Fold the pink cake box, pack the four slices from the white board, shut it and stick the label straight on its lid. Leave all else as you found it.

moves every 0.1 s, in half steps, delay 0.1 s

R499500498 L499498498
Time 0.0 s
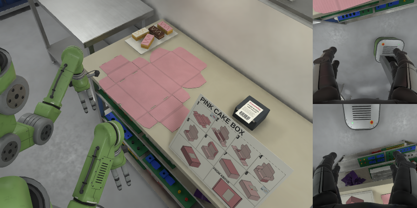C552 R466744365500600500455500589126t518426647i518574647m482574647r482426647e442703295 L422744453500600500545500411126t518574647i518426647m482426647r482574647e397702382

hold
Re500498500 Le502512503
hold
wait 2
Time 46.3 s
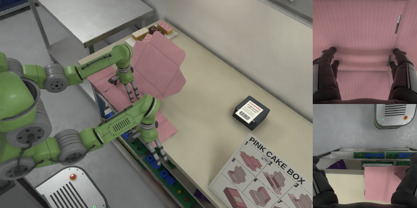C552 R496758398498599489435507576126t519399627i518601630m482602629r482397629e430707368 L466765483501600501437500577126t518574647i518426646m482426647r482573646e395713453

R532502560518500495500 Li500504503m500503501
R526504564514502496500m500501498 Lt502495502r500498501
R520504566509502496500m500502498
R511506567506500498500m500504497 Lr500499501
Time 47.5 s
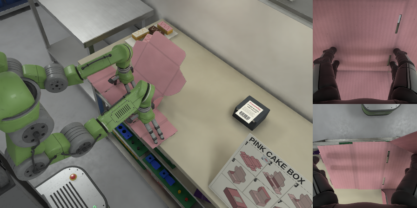C552 R489766426500600500436500576126t519399627i518603628m482601629r482397629e431710375 L466765483501600500437500577126t519574647i518426646m482426646r482574647e395713453

hold
hold
hold
R514498500i500499500 Lm500502501
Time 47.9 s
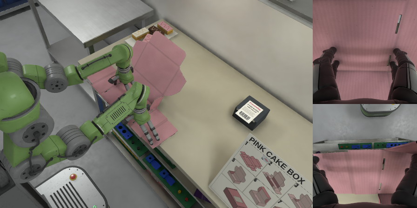C552 R486767426500600500436500577126t519399627i518603628m482601629r482397629e430710374 L466765483500600500437500577126t519574647i518426646m482426646r482574647e396713453

R545488499
R570482490
R578482473
R571486451 Lm500502502
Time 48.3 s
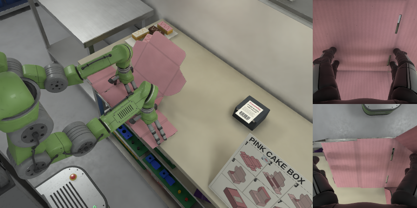C552 R498764424499600500435499576126t519399627i518600630m482601629r482397629e437708377 L466765483500600500437500577126t519574647i518426646m482426646r482574647e395713453

R566486433 Lr500498500
R558488417
R549492400 Lm500502501
R543496390 Lt501495502
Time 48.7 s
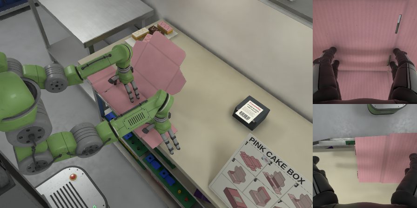C552 R510762407500600501435499576126t519399627i518600630m482601629r482397629e442707373 L466765483501600500437500577126t519574647i518426646m482426647r482574646e395713453

R538500384
R538500384 Lr500499501
R537500385
R532510400 Lm500502500
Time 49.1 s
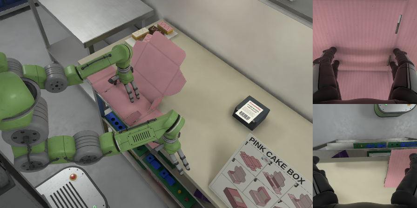C552 R519762383500600501435499576126t519399627i518600630m482601629r482397629e444708366 L466765483501600500436500577126t519574647i518426646m482426647r482574646e395713453

R521532426
R510554457 Li500504502
R501572487
R491572508
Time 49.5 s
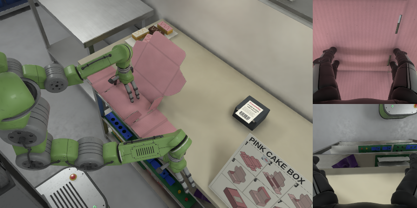C552 R522772372499600501435499576126t519399627i518600630m482601629r482397629e446712363 L466765483501600500436500577126t519574647i518426647m482426646r482574646e395713453

R478552529
R468524538 Lr500498501
R464496543
R465472542 Lt500495502
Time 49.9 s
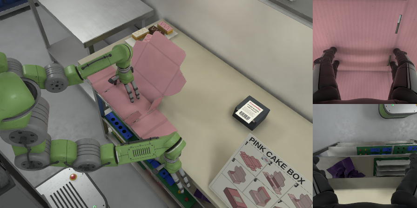C552 R516778378500600500435500576126t519399627i518600630m482601629r482397629e441715364 L466765483500600500436500577126t519574647i518426647m482426646r482574647e395713454

R472450538
R483444535
R496448541
R510458551 Lt501495502
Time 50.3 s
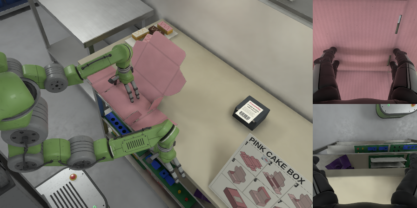C552 R513768386501600500435500576126t519399627i518600630m482601629r482397629e438712366 L466765483501600500436500577126t518574647i518426647m482426646r482574647e396713453

R522466559m500502498
R528472561m500503498
R529474562
R524474561
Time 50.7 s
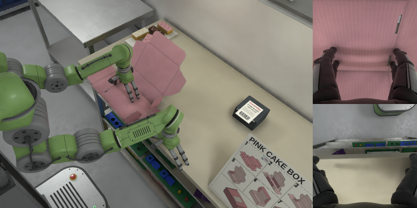C552 R518762398500600500435500576126t519399627i518600630m482604628r482397629e446707371 L466765483500600500436500577126t518574647i518426647m482426646r482574647e395713453

R508472559i500503498m500499501 Lm500502501
R486472559
R466474558i500503498
R455478559 Lt501496501
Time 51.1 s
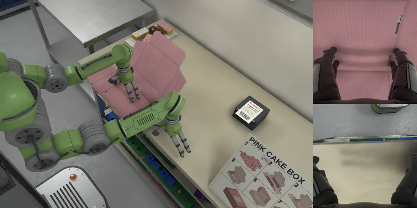C552 R516756410500600500435500576126t519399627i518602629m482602629r482397629e448703376 L466765483500600500436500577126t518574647i518426647m482426646r482574647e395713453

R450484559
R452490558
R456496553 Lt501496502i500504501
R465498542i500502498m500501499
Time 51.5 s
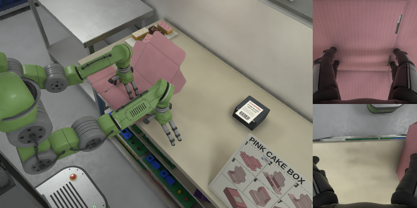C552 R507754421501600500436500576126t519399627i518602629m482602629r482397629e443702379 L466765483501600500436500577126t518574646i518426647m482426646r482574647e395713453

R481500522
Rm500502498 Li500503501
Ri500503496m500502497
Ri500504496m500503497
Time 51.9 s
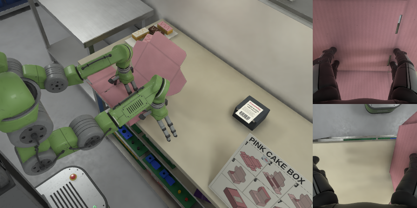C552 R505754423500600500436500577126t519399627i518601630m482600630r482397629e442702380 L466765483501600500436500577126t518575647i518426646m482426647r482574647e395713453

R499498503500500500500m500503496
R509500489i500505495m500504496
R530502466i500506495m500505496 Li500503502
R548508442i500506495m500504497 Lm500501501r500497500
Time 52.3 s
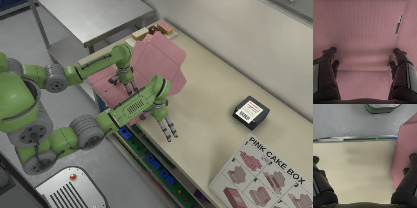C552 R507754421500600500436500577126t519399627i518600630m482600630r482397629e443702379 L466765483501600501436500577126t518574647i518426646m482426646r482574647e395713453

R556516432m500503498
R558512431i500504496
R561492429i500501499 Lm500502501r500498501
R561472426i500499501
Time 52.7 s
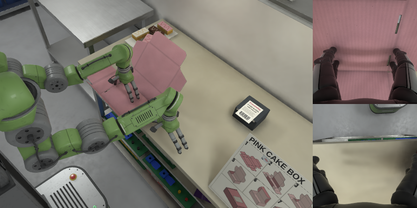C552 R519755406499600501436499577126t519399627i518603628m482603628r482397629e450702375 L466765483500600500436500577126t518574647i518426647m482426647r482573646e395713453

R561462426
R551466440i500499501 Lt501497501
R528480467
Lr500499501
